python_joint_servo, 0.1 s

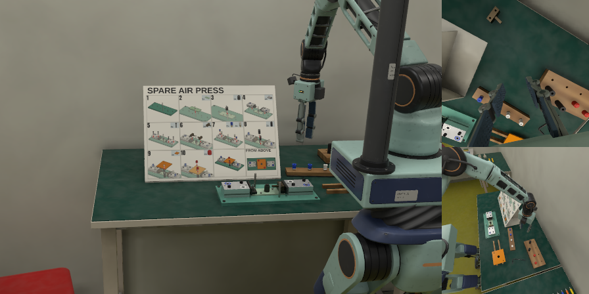R joints -23 48 -22 90 23 46 -51, 574 77 101, 0 0 -100, 68 -73 0, 48. Torso joints 358. Base. Camera -1107 630 649, 93 -15 -33, -15 -99 3
arm.servo_j([-0.401, 0.835, -0.379, 1.575, 0.394, 0.809, -0.890])
arm.gripper.move(0.048)
torso.move(0.358)
base.move(0.000, 0.000, 0.000)

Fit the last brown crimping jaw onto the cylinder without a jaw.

arm.servo_j([-0.338, 0.925, -0.296, 1.358, 0.308, 0.896, -1.113])
